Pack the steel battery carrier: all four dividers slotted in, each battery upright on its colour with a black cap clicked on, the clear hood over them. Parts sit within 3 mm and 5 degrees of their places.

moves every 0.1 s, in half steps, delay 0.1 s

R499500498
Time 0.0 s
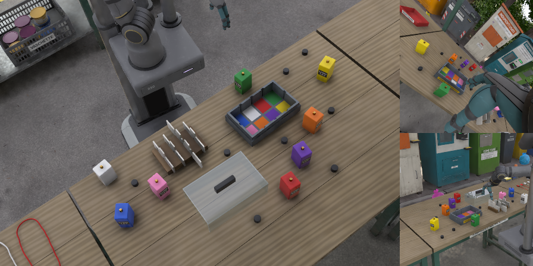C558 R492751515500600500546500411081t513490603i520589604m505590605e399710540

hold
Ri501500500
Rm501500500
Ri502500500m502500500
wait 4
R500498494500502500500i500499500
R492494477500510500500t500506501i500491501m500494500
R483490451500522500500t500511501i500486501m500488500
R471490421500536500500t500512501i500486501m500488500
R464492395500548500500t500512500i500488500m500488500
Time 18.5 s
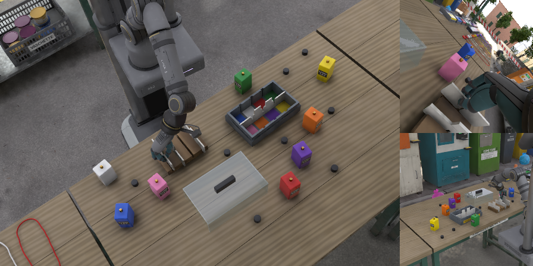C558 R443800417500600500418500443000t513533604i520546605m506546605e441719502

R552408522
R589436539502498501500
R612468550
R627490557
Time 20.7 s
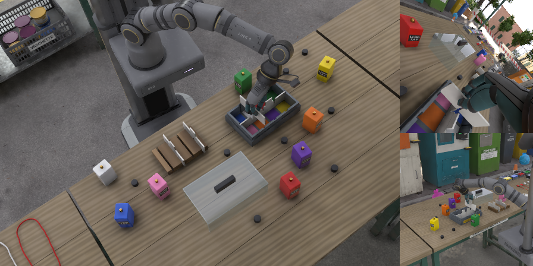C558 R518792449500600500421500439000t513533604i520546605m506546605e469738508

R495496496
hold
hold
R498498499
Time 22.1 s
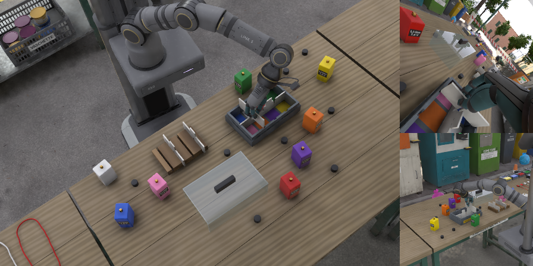C558 R517798450496600497422495438000t513533604i520546605m506546605e471739509

R502510494
hold
R498500499502500501500
hold
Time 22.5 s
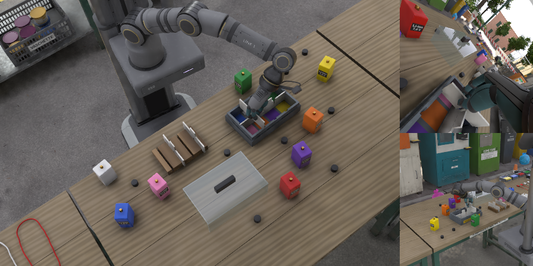C558 R517799450493600501422495438000t513533604i520546605m506546605e472744507

hold
R498512499
R498524499
R498534499
R499534498
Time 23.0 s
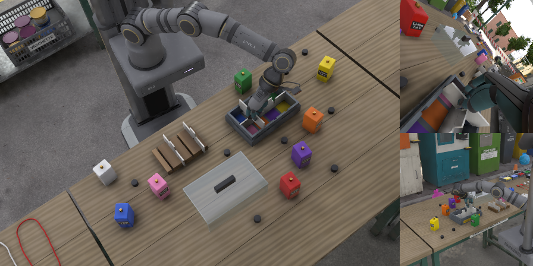C558 R517801450492600502422495438000t513533604i520546605m506546605e473744507

R498530499
R498524499
R498514499
hold
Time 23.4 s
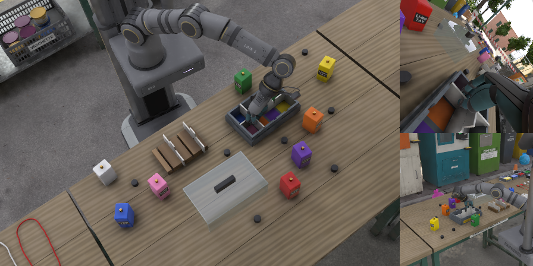C558 R517807450492600502422495438000t513533604i520546605m506546605e473746507

hold
R498492499
R498484499
R498482499
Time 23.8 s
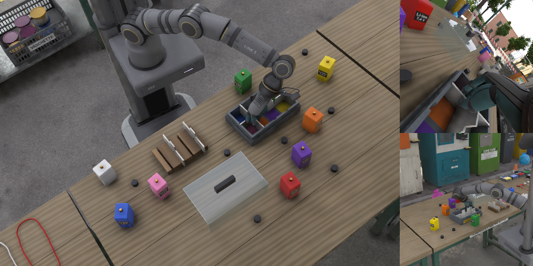C558 R517807450492600502422495438000t513533604i520546605m506546605e473746507

hold
hold
hold
R499508498
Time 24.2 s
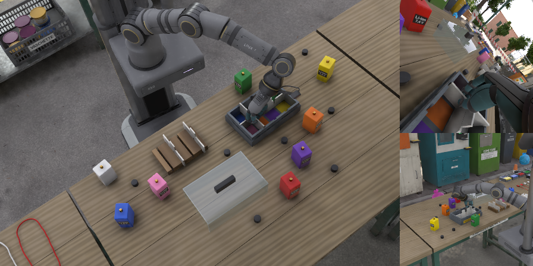C558 R517805450492600502422495438000t513533604i520546605m506546605e473745507

R499516496502500499500
hold
hold
R498500499
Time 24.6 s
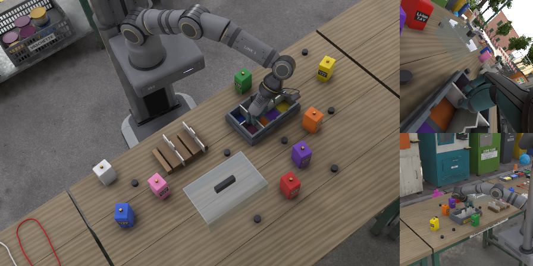C558 R517807450493600503422496438000t513533604i520546605m506546605e473746506

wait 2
Rt500504499i500498499m499498499
Rt499500500i500499500m500499500
Rt500499500i500501500m500501500
Rt500498500i500502500m500502500
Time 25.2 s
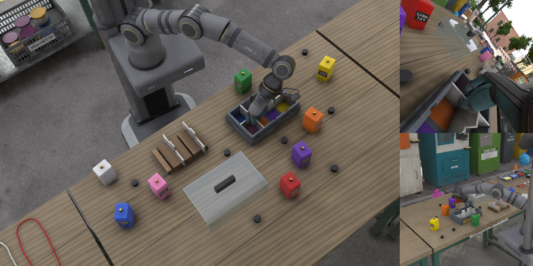C558 R517808450493600503422496438001t513532604i520546605m505546605e473746506

Rt500498500i500503500m500503500
Rt500497500i500503500m500503500
Rt500493500i500508500m500507500
hold
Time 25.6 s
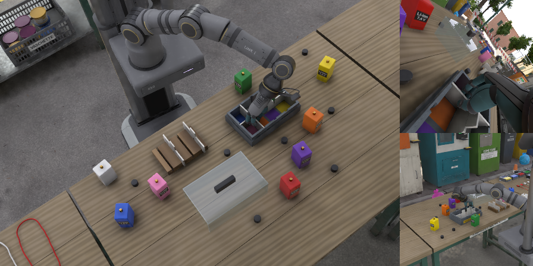C558 R517808450493600503422496438006t512530604i520549605m506549605e473746506

Ri500505500m500505500
hold
hold
hold
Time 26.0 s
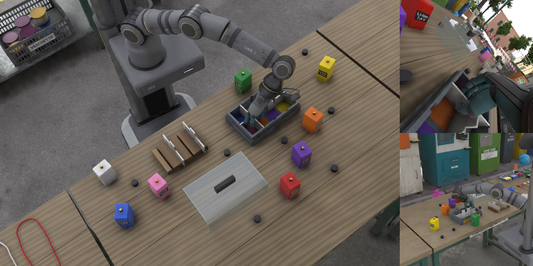C558 R517808450493600503422496438019t512524604i520555605m506555605e473746506

R498484499
R498458499
R498424499
R496396499
R483384495
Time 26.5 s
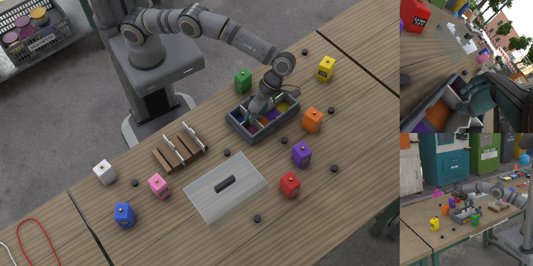C558 R517802450493600503422496438019t512524604i520555605m506555605e473745506

R456386487
R421410477499502498500
R386446468
R365478464499504496500
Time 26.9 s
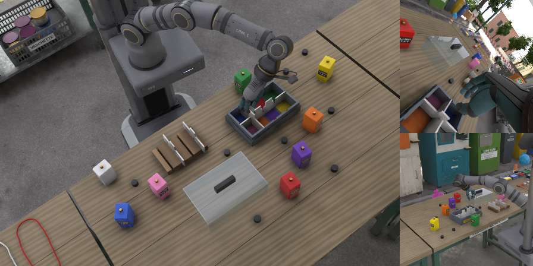C558 R511782448494600503422497438019t512524604i520555605m506555605e467735508

R353494460499504498500
R351498460497504495500
R351500460
R353500462499502496500
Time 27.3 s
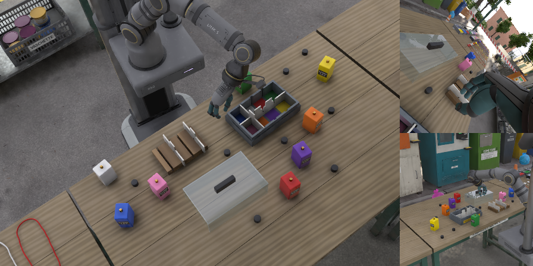C558 R490780442496600502420498440019t512524604i520555605m506555605e452720511

R353500462499504498500
R357506462499504498500
R363518463499504498500
R390546469499502498500
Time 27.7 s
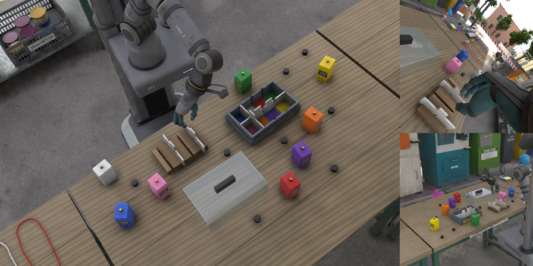C558 R461780435499600501419499441019t512524604i520555605m506555605e439713515

R429576481
R465592490
R488588497
R496562499
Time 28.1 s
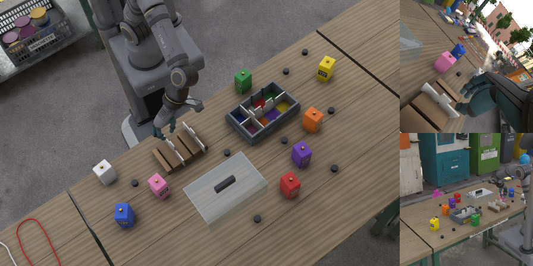C558 R446791431500600500418500442019t512524604i520555605m506555605e436712513

R500534500
hold
hold
hold
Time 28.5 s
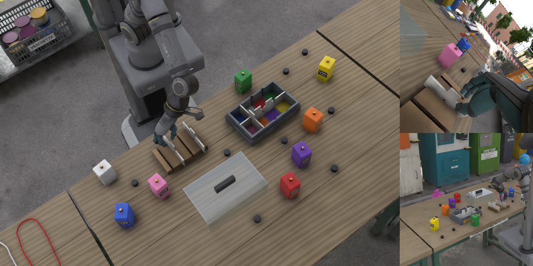C558 R446799431500600500418500442019t512524604i520555605m506555605e439714511

hold
hold
hold
R502500499
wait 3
R498498499
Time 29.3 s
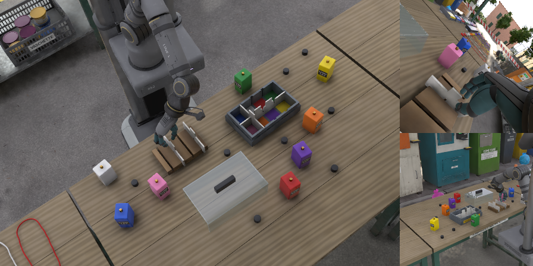C558 R446799431500600500418500442019t512524604i520555605m506555605e439714511

hold
R498506499
R498520501500502500500
R498532501
R498536501
R498530501
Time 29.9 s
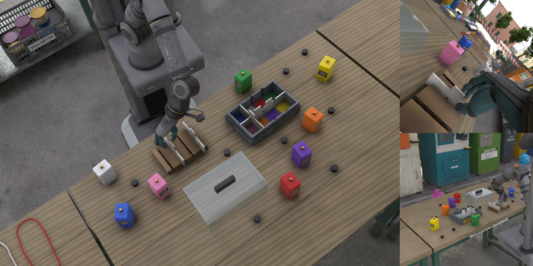C558 R446803431500600500418500443019t512524604i520555605m506555605e440715510

hold
hold
hold
R501500498t500503500i500497500m500497500
Rt500505500i500495500m500495500
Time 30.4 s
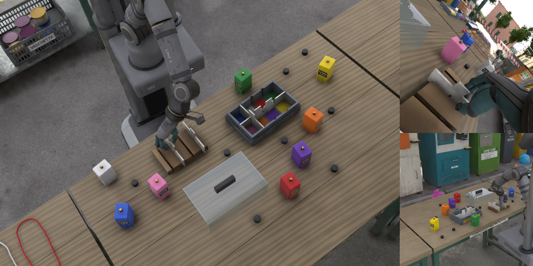C558 R446806431500600500418500443019t512524604i520555605m506555605e441715509

Rt500505500i500494500
Rt500505500i500494500m500495500
Rt500504500i500494500m500495500
Rt500504500i500494500m500495500
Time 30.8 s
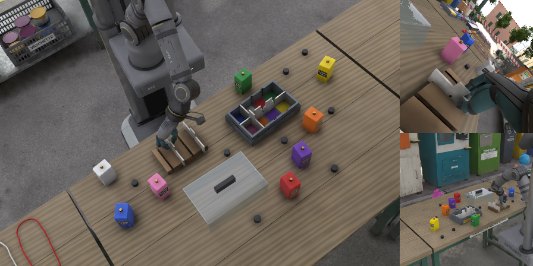C558 R446806431500600500418500443009t513529604i520549606m506550605e441716509

Rt500504500i500494500m500495500
Rm500495500
Rt501504499i499497499m499499499
Rt501509497i498496498m499498498
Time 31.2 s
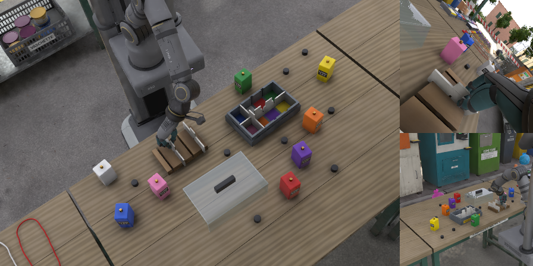C558 R446806431500600500418500443001t513531605i521544606m506545606e441716509

R498496499t501510496
R500476500t501510497i499494498m500495498
R504452501
R524430509
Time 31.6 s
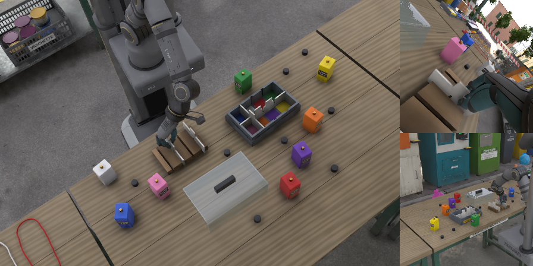C558 R446805431500600500418500443000t513533604i520545606m505545605e441715509

R546420520
R568416531501498498500
R581416537
R592420540
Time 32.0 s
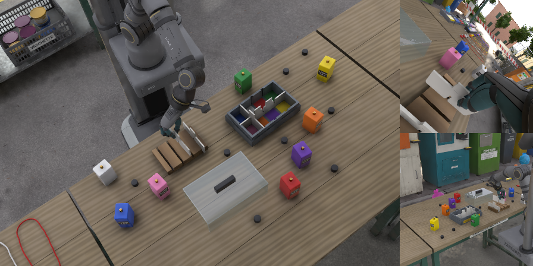C558 R453792434500600500418500443000t513532605i521544606m506545605e438712514

R600426544500498500500
R612446550
R623466555502498501500
R632486560502498501500
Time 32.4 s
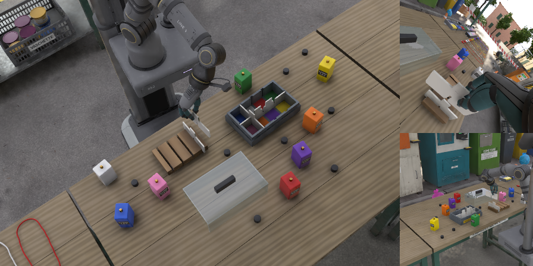C558 R470778442500600499419500441000t513532605i521544606m506545605e440712517

R636494561
R636500561500496500500
R634500561
R634504561
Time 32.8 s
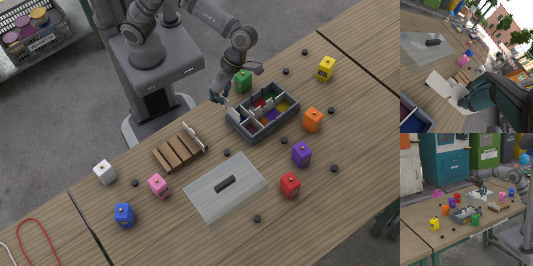C558 R494776453500600500420500441000t513532605i521544606m506545605e451717516

R628510559501498498500
R603538547
R572566532501498498500
R535578515
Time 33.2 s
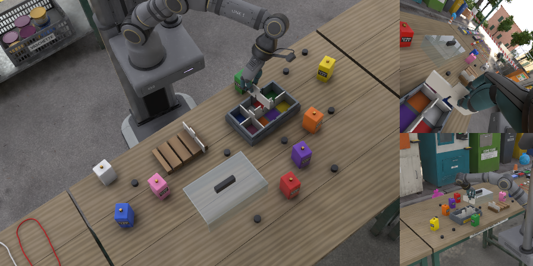C558 R514778462500600500420500439000t513532605i521544606m506545605e465729515

R513570506
R500542500
hold
hold
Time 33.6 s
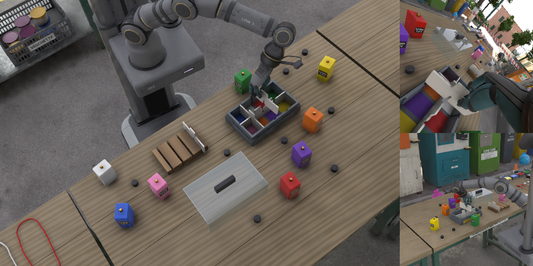C558 R521791465500600500421500439000t513532605i521544606m506545605e469734515

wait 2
R499500498
R499500498501502502500
R499502498501504504500
R499504498502508509500
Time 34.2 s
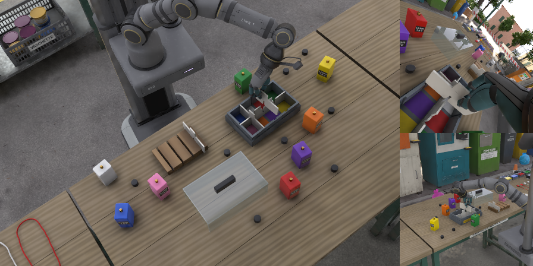C558 R521792465500600500421500439000t513532605i521544606m506545605e470734515

R499504498503508509500
R499510498504508507500
R496520499
R499526498499502502500
